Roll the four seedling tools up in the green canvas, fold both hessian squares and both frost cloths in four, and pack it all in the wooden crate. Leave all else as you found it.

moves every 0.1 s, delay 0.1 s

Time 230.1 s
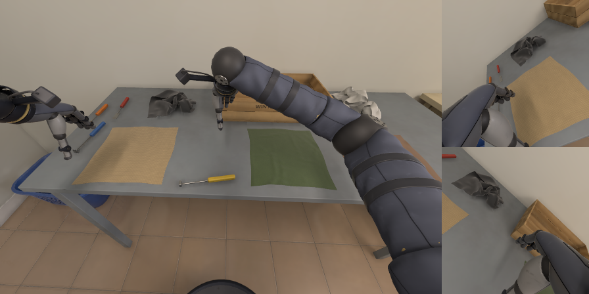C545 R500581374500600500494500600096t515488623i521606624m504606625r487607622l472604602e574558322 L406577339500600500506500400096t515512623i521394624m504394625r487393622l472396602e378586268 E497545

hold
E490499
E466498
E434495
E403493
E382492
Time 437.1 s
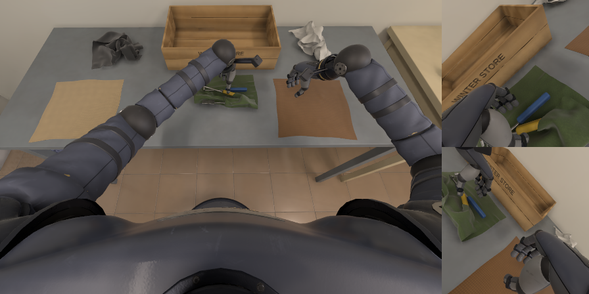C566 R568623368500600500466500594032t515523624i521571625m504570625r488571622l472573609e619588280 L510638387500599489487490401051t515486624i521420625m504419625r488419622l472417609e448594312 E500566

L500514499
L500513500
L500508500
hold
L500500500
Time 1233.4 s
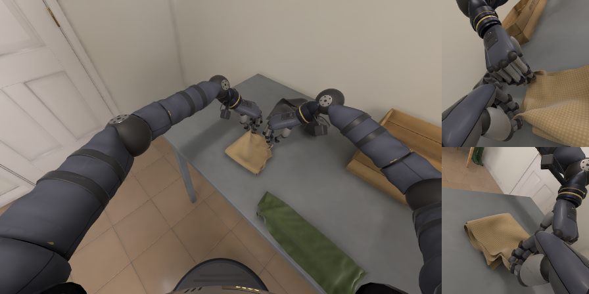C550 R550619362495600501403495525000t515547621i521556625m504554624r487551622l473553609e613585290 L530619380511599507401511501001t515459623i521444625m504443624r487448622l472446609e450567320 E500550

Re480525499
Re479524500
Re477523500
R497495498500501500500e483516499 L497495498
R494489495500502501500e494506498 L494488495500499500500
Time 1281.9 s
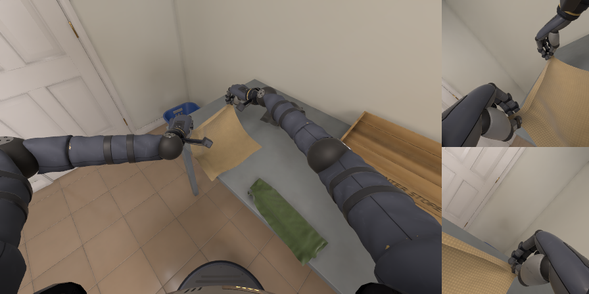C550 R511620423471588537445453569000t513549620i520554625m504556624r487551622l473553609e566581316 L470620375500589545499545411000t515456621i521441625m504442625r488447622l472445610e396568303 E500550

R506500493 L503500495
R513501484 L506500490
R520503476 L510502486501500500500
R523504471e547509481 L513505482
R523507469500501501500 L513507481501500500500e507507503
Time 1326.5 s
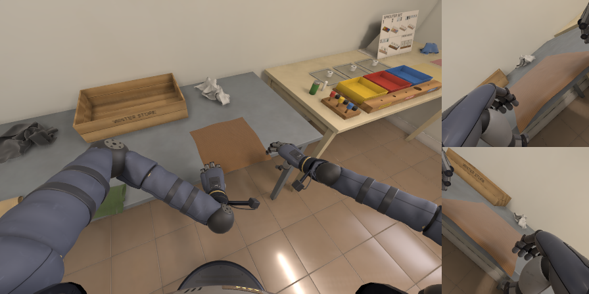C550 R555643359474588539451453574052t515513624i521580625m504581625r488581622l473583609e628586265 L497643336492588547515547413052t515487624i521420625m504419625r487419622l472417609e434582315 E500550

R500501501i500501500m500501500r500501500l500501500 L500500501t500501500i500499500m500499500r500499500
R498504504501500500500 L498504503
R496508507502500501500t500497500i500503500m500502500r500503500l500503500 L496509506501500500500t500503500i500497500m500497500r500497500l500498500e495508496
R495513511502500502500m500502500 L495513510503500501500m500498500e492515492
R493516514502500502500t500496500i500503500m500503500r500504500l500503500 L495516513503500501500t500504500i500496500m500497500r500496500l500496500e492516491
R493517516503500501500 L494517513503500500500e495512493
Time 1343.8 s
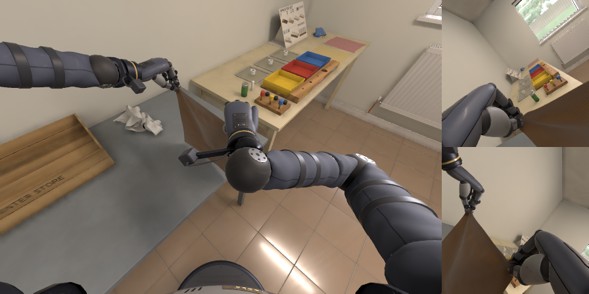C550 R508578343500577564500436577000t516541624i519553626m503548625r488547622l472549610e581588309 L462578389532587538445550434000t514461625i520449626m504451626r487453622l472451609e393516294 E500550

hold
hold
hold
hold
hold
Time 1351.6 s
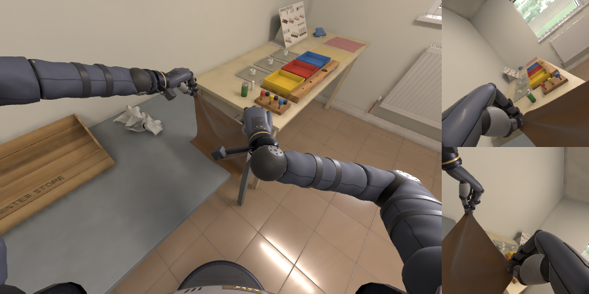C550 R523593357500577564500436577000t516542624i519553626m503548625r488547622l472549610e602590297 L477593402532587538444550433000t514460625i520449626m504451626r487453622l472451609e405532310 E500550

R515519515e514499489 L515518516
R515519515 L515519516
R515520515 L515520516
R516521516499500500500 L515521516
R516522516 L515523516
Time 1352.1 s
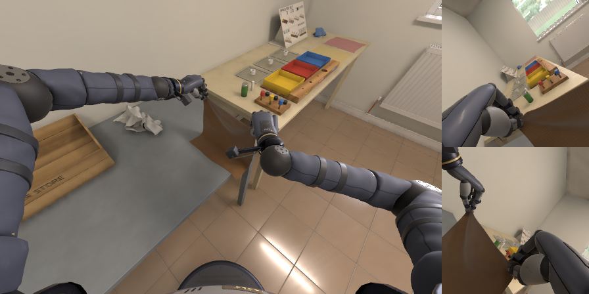C550 R531604366500578563500437578000t516542624i519553626m503548625r488547622l472549610e609590291 L486604411532587538444550434000t515460625i520449626m504451626r487453622l472451609e418541317 E500550

R515523515499500500500 L514523516
R514522514e506499494 L513522515
R512520513 L512520513
R509516510499500500500 L510516510
R507511506 L507511507e514515501
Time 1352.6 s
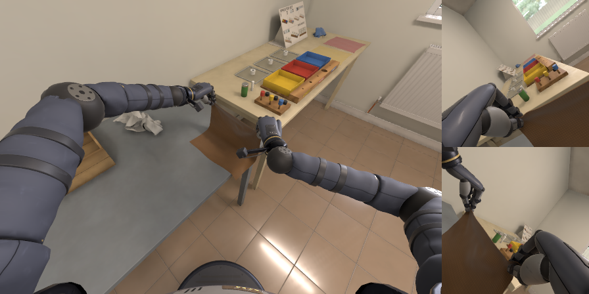C550 R538615373500578562500438578000t516542624i519553626m503548625r488547622l472549610e611590288 L492615418532587538444550434000t515460625i520449626m504451626r487453622l472451609e431549321 E500550

R504505503 L503505504e506510500
Le501504500
hold
hold
hold
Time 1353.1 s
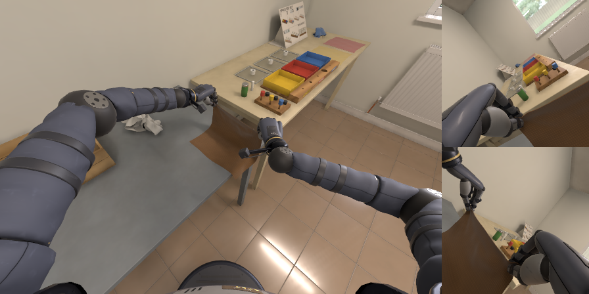C550 R539617375500579561500439579000t516542624i519553626m503548625r488547622l472549610e612591287 L494617420532587538444550434000t515460625i520449626m504451626r487453622l472451609e436554322 E500550

hold
hold
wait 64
R500506499 L500506499
R500513499 L500513499e499515499
R499519498 L499520498e499520498
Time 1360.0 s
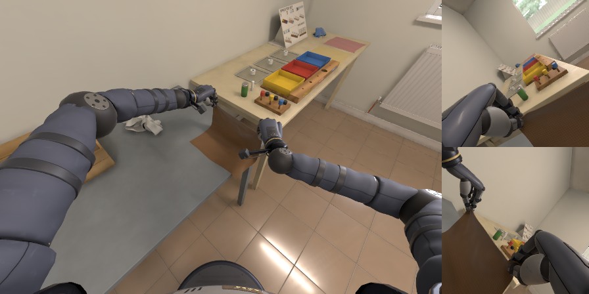C550 R539620374500579562500438579000t516542624i519553626m503548625r488547622l472549610e611592287 L494620420532587538444550434000t515460625i520449626m504451626r487453622l472451609e435556321 E500550

R497522495 L496523496e496521497
R493522492 L493523492e489520496
R489521488 L489522489501500500500
R485520483 L486520484502500499500
R481519480 L483519481503500498500
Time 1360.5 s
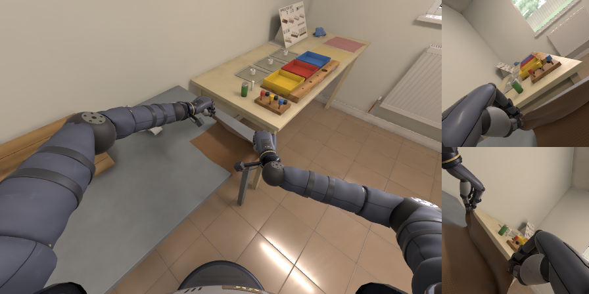C550 R535632369500579561500439579000t516542624i519553626m503548625r488547622l472549610e607598284 L489632414533586539445551434000t515460625i520449626m504451626r487453622l472451609e427568318 E500550

R480517479e488513497 L481517481503500498500
R481516481e488512498 L482516482502500498500
R484514483e489512497 L484515483502500498500
R485514483e489512496 L486514484
R485512483e489511496 L486512485501500498500
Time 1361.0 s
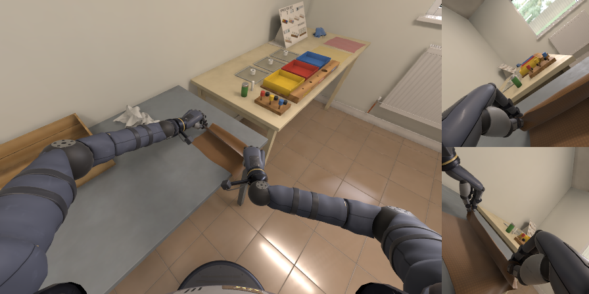C550 R525641359500579562500438579000t516542624i519553626m503548625r488547622l472549610e601606282 L480641405535583543447555436000t515460625i520449626m504451626r487453622l472451609e412580309 E500550

R485512483 L486511485502500498500
R486509485 L486510486
R488507487 L488507488501501499500
R490505490 L492505491
R494504493 L494504493500500499500
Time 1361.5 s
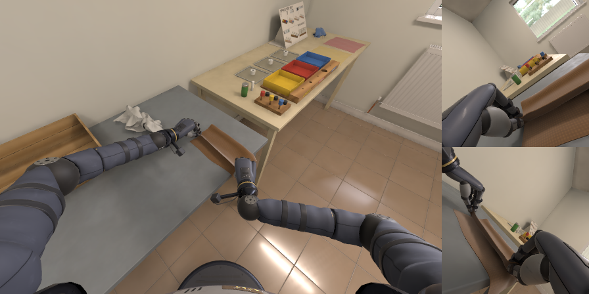C550 R518646351500579562500438579000t516542624i519553626m503548625r488547622l472549610e596611280 L474646398537581545447558438000t515460625i520449626m504451626r487453622l472451609e405585302 E500550

R497502496
hold
L500500500
hold
hold
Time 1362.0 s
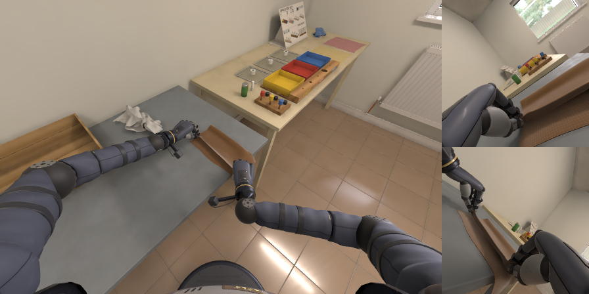C550 R517646350500579561500439579000t516542624i519553626m503548625r488547622l472549610e595612280 L473646397538581545448559438000t515460625i520449626m504451626r487453622l472451609e404586302 E500550

hold
hold
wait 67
R499502498 L497502497
R498505497 L494505493
R497506496 L492506492
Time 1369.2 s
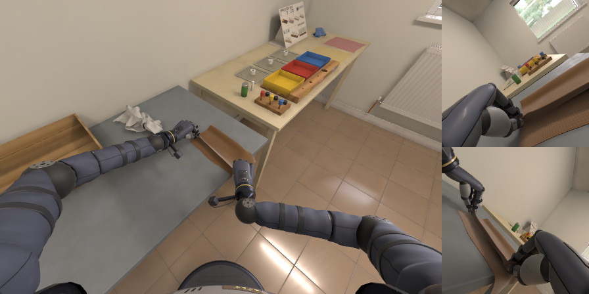C550 R516647350500579561500439579000t516542624i519553626m503548625r488547622l472549610e594612279 L472647396538581545448558438000t515460625i520449626m504451626r487453622l472451609e403586300 E500550

R497505497 L493504493t503477490
Rt501514494i501489495m501499498r500502500l500502500 Lt502483493i500510496m500503497r500498500l500498501
R500500501t500505498i501496498m501503499r500505500l499505500 L501500500t501492497i501503499m500499499r500496500l500495501
R500498503t499492500i501510500m500511500r500512500l500512500 L503499502t500505499i501492500m500489500r500490500l500489501
R500497504t498495501i500502499m500507501r500507500l500507500 L503498503t500499499i501496499m500495500r500494500l500495500
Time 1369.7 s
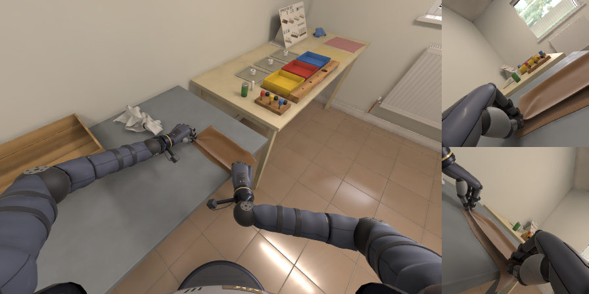C550 R516648349500579562500438579000t517542624i521555626m504551624r488551622l472553610e594613279 L470648394538581545448559438000t515462625i521449626m504450625r487450622l472447610e402587299 E500550

R500497503t498486501i500510499m500512501r500508499l500510500 Lt501508499i501485499m500489500r500489500l500490499
R500497501t499495500i500503499m500504500r500504500l500505500 L501498501t501504500i500494500m500496500r500496500l500496499
R500497499501500500500t500491500i500509500m500509500r500510500l500510500 L500497499501500500500t500511500i500490500m500490500r500491500l499489500
R500497497502500500500t501498500i500502500m500503500r500505500l501504500 L499497498502500499500t500505500i500498500m500496500r500495500l500495500
R500498495502500500500t500492500i500507500m500508500r500509500l500508500e501499500 L497498497502500498500t500509500i500492500m500491500r500490500l501490500
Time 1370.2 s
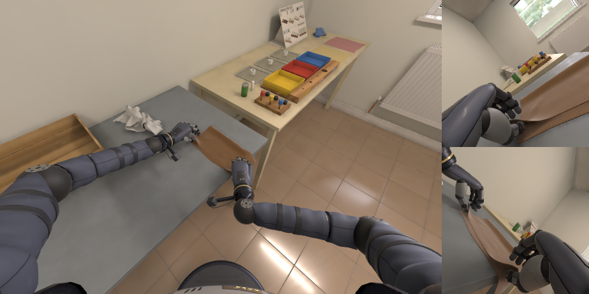C550 R516647350500578562500438578021t515529625i521565625m504565625r488564621l472567610e594613279 L471647394538581546448559438019t515470624i521436625m504436625r487437622l472434609e402587299 E500550

R500498494502500500500t500497500i500503500m500503500r500504500l500503500e501499500 L496497496t500503500i500497500m500496500r500496500l501496500
R500498492t500492500i500508500m500508500r500508500l500508499 L495497494501500499500t500508500i500492500m500492500r500492500l500492500
R499498488t500497500i500503500m500502500r500503500l500503499 L494497492t500504500i500496500m500497500r500497500l500497500
R498497484t500492500i500508500m500508500r500508500l500508500 L491496489t500509500i500492500m500492500r500492500l500492500
R499498481t500497500i500503500m500502500r500503500l500503500 L489494487t500504500i500497500m500497500r500497500l500497500
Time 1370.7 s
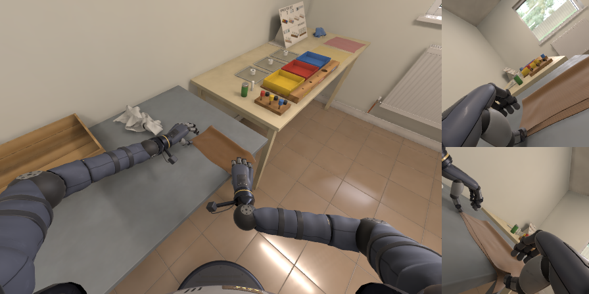C550 R515646345500577564500436577036t515521625i521572625m504573625r488573621l472575609e594613277 L468646391539579547449561440037t515479624i521427625m504427625r487427622l472425609e397588294 E500550

R504498484500499500500t500493500i500506500m500506500r500506500l500506500 L488493484t500506500i500494500m500494500r500494500l500494500
R510497488500497500500t500497500i500502500m500502500r500502500l500502500 L489492480499499500500i500497500l500497500
R516495491499491500500t500496500i500504500m500504500r500504500l500504500e529483497 L492487474499498501500t500504500i500496500m500496500r500496500l500496500
R521494494498486500500t500497500m500503500e540472497 L495484468498497501500
R523494496498483500500l500502500e543466494 L498482467498496501500r500498500
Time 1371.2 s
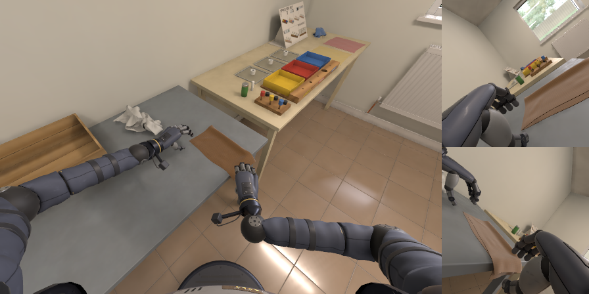C550 R520643338494577563492437577050t515514625i521579625m504579625r488580621l472582609e607607274 L462640380538580547450560438051t515486624i521420625m504420625r487420622l472417609e386591280 E500550

R523495498498482500500i500501500r500502500l500501500e541463492 L501483468498495502500t500501500i500499500m500499500l500499500
R521496500498482499500i500501500m500501500r500501500l500501500e536462492 L504485470498495502500
R519496502497482499500t500499500i500501500m500501500r500501500l500501500 L507487473499494501500t500501500i500499500r500499500l500499500
R518498506497482500500i500501500 L512491475499494501500
R517499510498482500500t500498500i500502500m500501500r500501500l500501500 L518496476499493501500t500502500i500499500m500499500r500499500l500499500
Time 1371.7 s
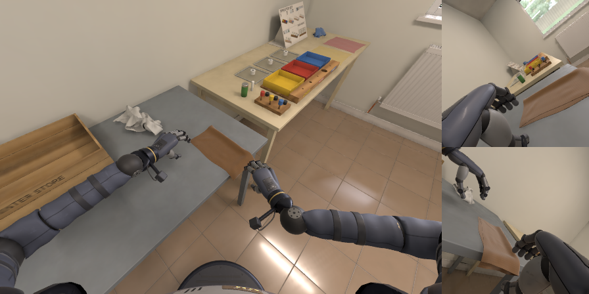C550 R530641337477580555468440573053t515512625i521581625m504581625r487582621l472584609e622591271 L463632364531582547455557431054t515487624i521419625m504419625r487418622l472416609e387603263 E500550

R515499513499483500500i500501500r500501500 L524498477499493501500
R514500515499485500500i500501500m500501500r500502500l500501500 L526500477499493500500i500498500m501498500r500499500
R511501513499488500500m500501500r500501500 L523501481500493500500
R507501510499491500500 L519501485500495500500m500499500
R503499509500492500500e497514489 L518501486500496500500
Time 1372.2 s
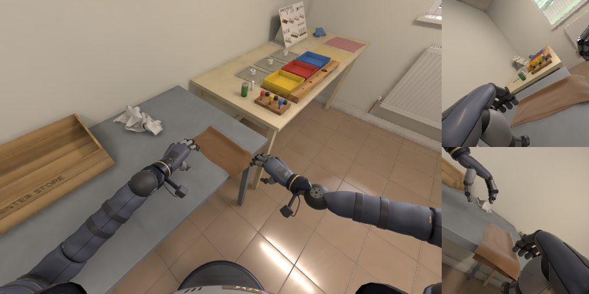C550 R537641344462581544447442562057t514511625i521583625m504583625r487584621l472586609e628582267 L475631352524583550464555425057t515489624i521417625m504417625r487417622l472415609e402619250 E500550

R505500509499493499500i500501500m500501500r500501500e494527481 L517502486500496500500t500501500r500499500l500499500
R506503510499494499500e486539475 L518502486500496500500
R508502509500495499500e478546472 L518503486500496501500
R513504509499496499500e479535479 L518503486500496500500
R513503509500495500500 L518503486500496500500
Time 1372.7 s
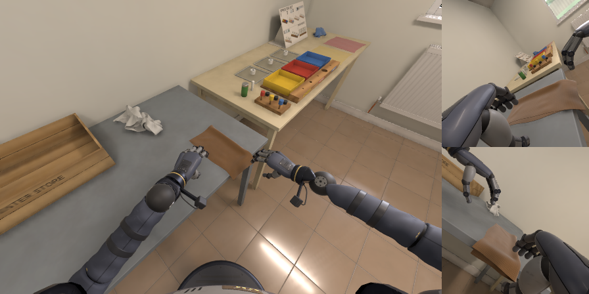C550 R540642348458583538439443555058t515511625i521583625m504584625r487584621l472586609e622598256 L484632344520583552470555422058t515490624i521417625m504417625r487416622l472414609e417627242 E500550

R510501512501494500500t500499500i500501500l500501500 L521504484501495500500m500499500
R511503515500493500500 L527507479501493500500e537507475
R511503516500492500500 L529507478500493500500e529504481
R509503513500494500500 L523505483500495500500e519501489
R505502508500497499500 L514504489500497500500e510500494
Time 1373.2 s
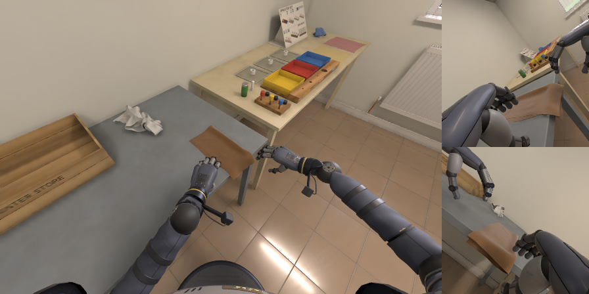C550 R547644355454583532432444547059t514510625i521584625m504584625r487584621l472587609e615606258 L497635334514583554479556420059t515490624i521417625m504416625r487416622l472414609e434631230 E500550

R502500503 L506502495e503500498
R500499501500499500500
R500500500 L500500500500500500500
hold
R500500500
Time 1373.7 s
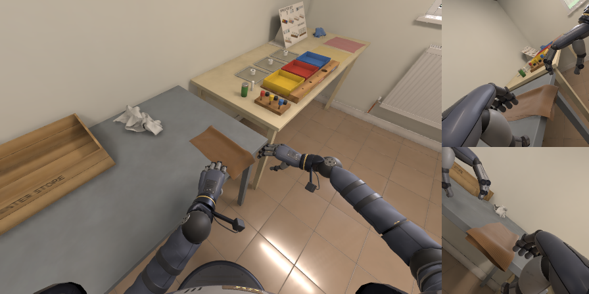C550 R548645357453583530430444545059t514510625i521584625m504584625r487584621l472587609e614606261 L501636331512583554481556419059t515490624i521417625m504416625r487416622l472414609e437631228 E500550

R498500502501501501500t501498500i500501500m500502500r500502500l500501500 L501503501501499500500e499500502
R495502505502501502500 L504509504502498500500e498501505
R491506508502500504500t500497500i500503500m500503500r500503500l501501500 L508515507504498499500m500501500e499501508
R488508512503500506500 L511521511506496499500e502501510
R486509514505500507500t500496500i500504500m500504500r500504500l500502500 L513525512506495499500t500499500i500501500r500501500l501501500e504502514
